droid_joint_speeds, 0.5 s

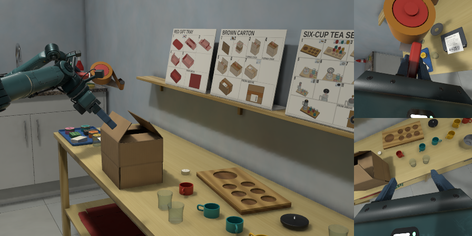R joints 131 60 -113 119 -102 70 62, 508 -256 331, 67 -1 -74, -1 -100 0, 90. L joints 78 73 -46 98 -134 91 -19, 525 535 385, 63 49 -60, -21 -64 -74, 22. Torso joints 361. Base. Camera 263 -1509 616, 35 91 -21, 94 -35 1

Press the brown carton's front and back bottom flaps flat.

[-0.04, -0.09, 0.03, -0.02, -0.02, -0.05, -0.01, 0.18, -0.03, 0.04, 0.01, 0.03, 0.21, -0.56, -0.88, 1.00, 0.000, 0.000, 0.000, 0.000]
